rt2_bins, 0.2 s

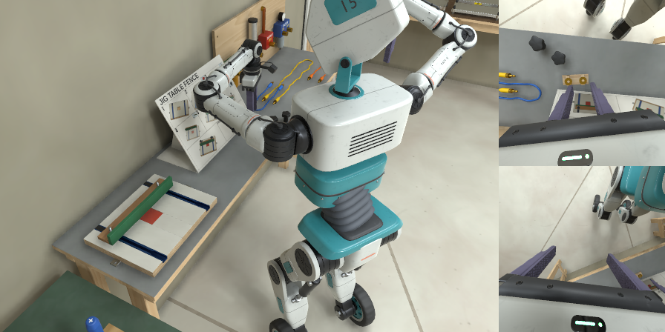R 310 -340 292, -1 0 -100, 0 100 0, 128. L 508 71 100, -1 0 -100, -73 68 0, 42. Base. Camera -721 756 965, 68 -37 -63, -48 -88 0

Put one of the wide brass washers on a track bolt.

0 128 128 128 128 128 128 0 128 131 125 128 128 119 171 128 128 128
